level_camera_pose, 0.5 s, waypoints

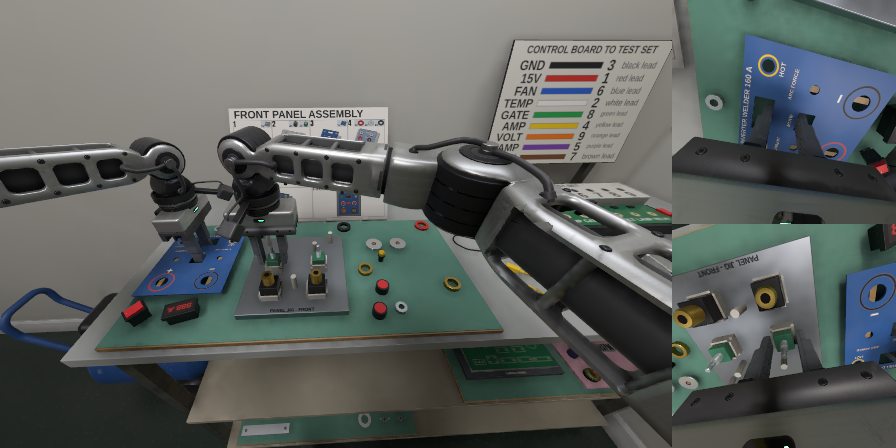R -125 319 315, 0 100 0, -100 0 -5, 33. L -297 347 364, 0 100 0, 5 0 -100, 32. Base. Camera 377, 0 60 80, 100 0 0
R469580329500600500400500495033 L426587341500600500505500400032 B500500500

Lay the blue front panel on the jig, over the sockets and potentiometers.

R469573329 L426587341500600500505500400022
